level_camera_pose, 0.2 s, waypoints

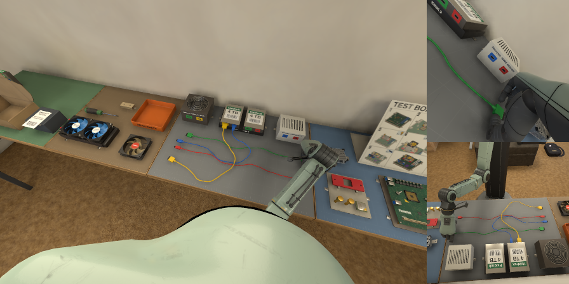R 437 739 439, 21 98 -2, 25 -4 97, 19, tips 22 30 129, 23 83 130, 8 53 89, -13 48 79. Base. Head 23 54. Camera 743, 0 81 59, 100 0 0
R609685360521598498525496597019t500500500i500500500m500500500r500500500 B500500500 E500500

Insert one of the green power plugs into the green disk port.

R609687360521598499525496597019t500499500i500499500
